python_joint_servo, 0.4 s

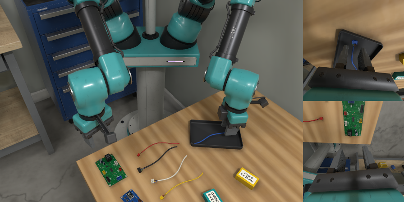R joints -12 51 79 -24 57 -20, 735 -156 926, 0 0 -100, 72 -70 0, 46. L joints -2 43 103 -33 39 123, 640 265 854, -1 0 -100, 100 7 -1, 28. Camera 1224 0 1528, -73 0 -69, 0 100 0
right.servo_j([-0.211, 0.887, 1.375, -0.412, 1.002, -0.343])
right.gripper.move(0.046)
left.servo_j([-0.030, 0.749, 1.806, -0.574, 0.687, 2.140])
left.gripper.move(0.028)

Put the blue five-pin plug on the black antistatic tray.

left.servo_j([-0.069, 0.665, 1.770, -0.498, 0.803, 2.079])
left.gripper.move(0.052)
